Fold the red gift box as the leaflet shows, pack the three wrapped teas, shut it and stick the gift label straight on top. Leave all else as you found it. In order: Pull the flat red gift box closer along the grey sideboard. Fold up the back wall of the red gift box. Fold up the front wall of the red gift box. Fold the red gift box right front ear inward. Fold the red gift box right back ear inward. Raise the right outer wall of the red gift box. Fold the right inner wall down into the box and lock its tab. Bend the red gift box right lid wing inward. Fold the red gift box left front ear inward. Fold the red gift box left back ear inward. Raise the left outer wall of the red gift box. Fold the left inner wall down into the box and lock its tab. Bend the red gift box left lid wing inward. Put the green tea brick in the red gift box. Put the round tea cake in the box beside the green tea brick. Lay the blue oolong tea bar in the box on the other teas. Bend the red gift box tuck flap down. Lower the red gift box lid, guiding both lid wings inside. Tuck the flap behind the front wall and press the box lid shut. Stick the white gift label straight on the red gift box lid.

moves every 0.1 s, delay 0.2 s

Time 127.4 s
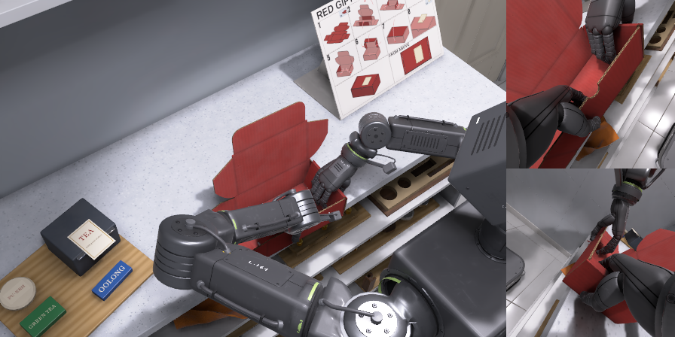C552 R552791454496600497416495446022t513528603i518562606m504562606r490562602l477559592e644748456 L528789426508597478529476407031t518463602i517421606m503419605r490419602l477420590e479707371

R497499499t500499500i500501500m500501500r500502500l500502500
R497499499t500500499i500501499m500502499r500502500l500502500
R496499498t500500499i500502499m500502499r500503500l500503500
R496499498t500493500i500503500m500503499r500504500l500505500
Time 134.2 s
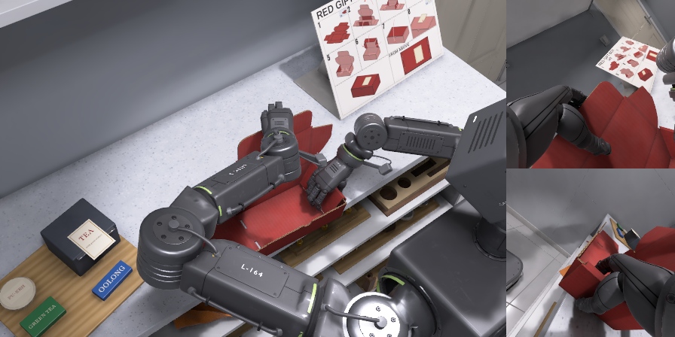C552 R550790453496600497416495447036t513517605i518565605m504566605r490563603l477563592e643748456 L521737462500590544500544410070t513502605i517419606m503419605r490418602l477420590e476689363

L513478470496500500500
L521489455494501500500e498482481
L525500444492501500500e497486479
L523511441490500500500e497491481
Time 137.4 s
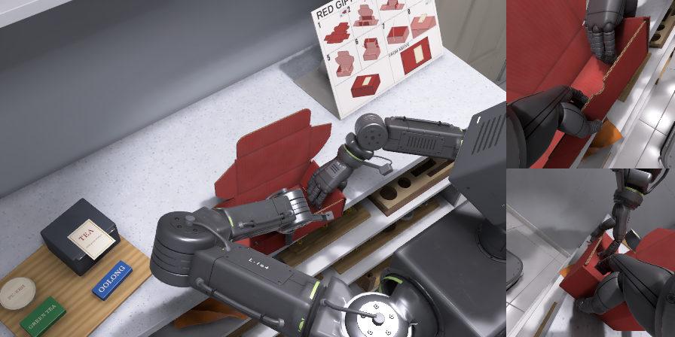C552 R550790452496600497416495447036t513517605i518565605m504566605r490563603l477563592e642748456 L524790426507597477526476407034t517467603i517421605m504419604r490418602l477419590e478704370

R499501501500501500500t501510498i500495500m500497500r500498499
R499503501500502500500t502524493i500488498m500494499r500496499
R500504501t504536485i500481496m500490498r500495499
R501504501t504538482i499482495m500491498r500495499
R500503501t504537481i499486496m500491498r500496499l500498500
R499502500t504534482i500491497m500493499r500496500l500494500
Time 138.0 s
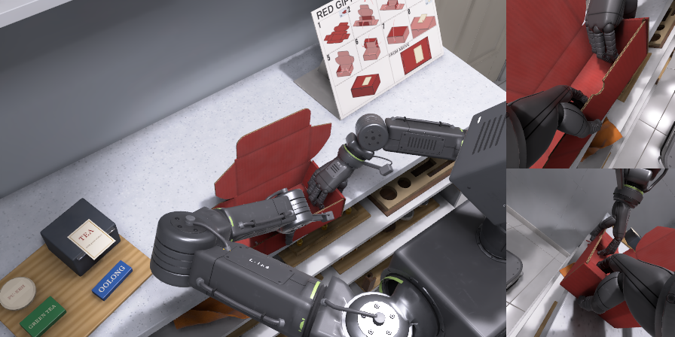C552 R551791453496600497415495448018t513525603i518553603m504558603r490559602l477563592e643748455 L524790426507597476526476407034t516468604i517422605m503420604r490418602l477419590e478704370

R498500499t504531484i500492497m500495499r500497500
R498500499t504529484r500497500
Rr500497500
R497500499i500490496r500497500
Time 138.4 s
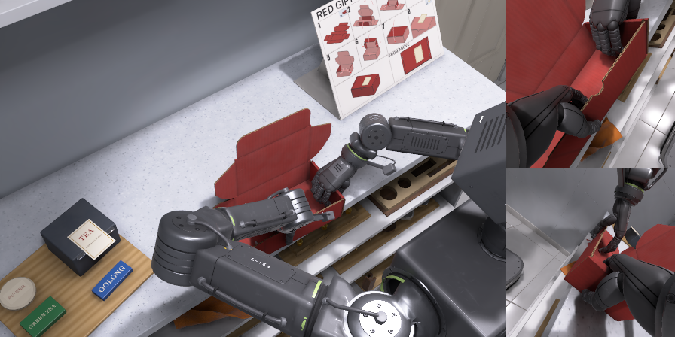C552 R552791454496600497415495448004t513532602i517548602m504550602r490554601l477557592e644748455 L524790426507597476526475407034t516468604i516422605m503420604r490418602l477419590e478704370

R497499499
hold
R497498498i499489495
Rr500501500
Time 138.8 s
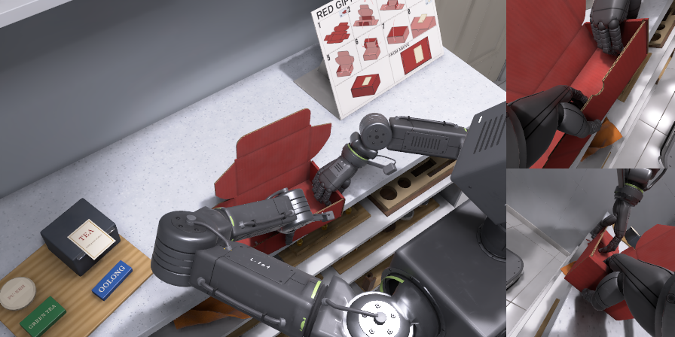C552 R552791454496600497415495448004t513533602i517549603m504551602r490551601l477557592e644748455 L524790426507597476526475407034t516468604i517422605m503420604r490418602l477419590e478704370

R496497498t504529483i499486494m500496499r500497499l500499500
Rt505530483i500485494m500494499l500496500
hold
Rt505531482r500498500
Ri500485493
hold
Rr500497499
hold
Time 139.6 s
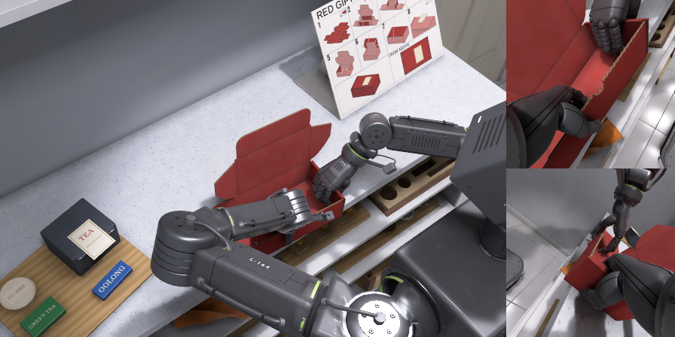C552 R552791454496600497415495448004t513533603i517549603m504550603r489550601l477553592e644748456 L524790426507597476526475407034t516468604i517422605m503420604r490418602l477419590e478704370

hold
R497498499493500498500t504529483i500486494m500496498
R497497499486499496500t504528485i500487495m500497498r501498500
R497497499479498494500t504526486i499488495
R497496499477497493500t504525487r500499500e480496506
R498497498477497493500i499489495m500498499e480492509
R498499498479498494500t504525487r500499500e481490509
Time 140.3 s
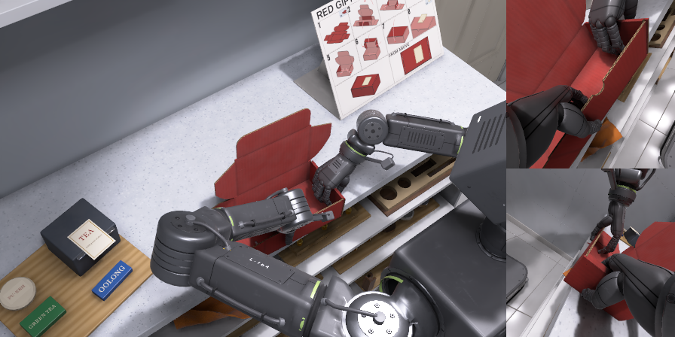C552 R552791454501598482415491448004t513532603i517549604m503550603r490550602l477553592e640748456 L524790426507597476526475407034t516468604i517422605m503420604r490418602l477419590e478704370

R498503498485499495500i500490496m500499500r500498499
R498508499t508527486i499491496e490495504
R499513500i499492496r500499500e493498503
R499515500i500493497r500499500e494499502
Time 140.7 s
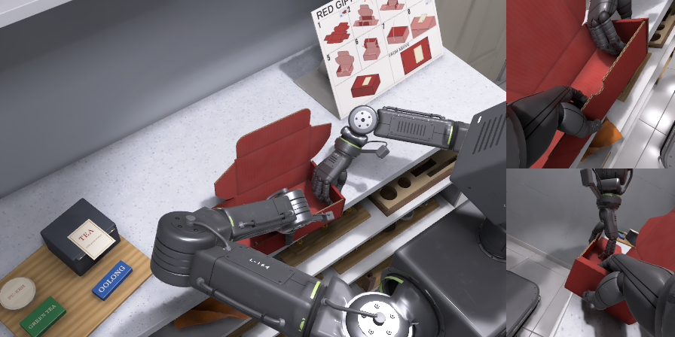C552 R552789453506594466416487447005t509530604i517547603m503549602r490548601l477553592e636745459 L524790426507597476526476407034t516467603i517421605m503419604r490418602l477419590e479704370

R499516500t507527487i500494497e494502500
Rr500501500
hold
hold
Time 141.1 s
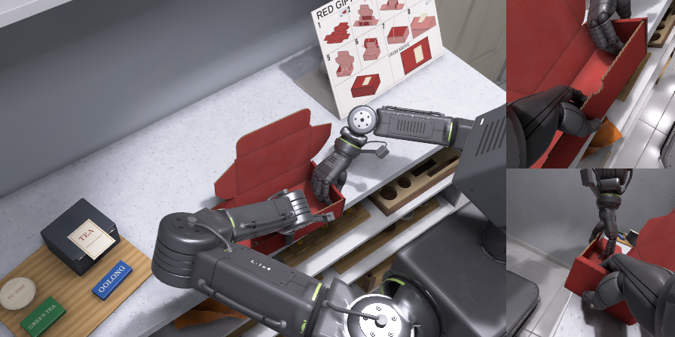C552 R552790453505594468416486447005t510530604i517547603m503548603r490547601l476553592e636743460 L524790426507597477526476407034t516466603i517420605m503418604r490418602l477419590e479704370

Rt505523489i500495498m500501500
Rt505519493i500498500m500502501
Rt504515494i501500500m500503501
R499516499t504513496i501501500m500503501
R499517499t503511497i500501501
R499518500t503510497i500502501m500502501r500501501
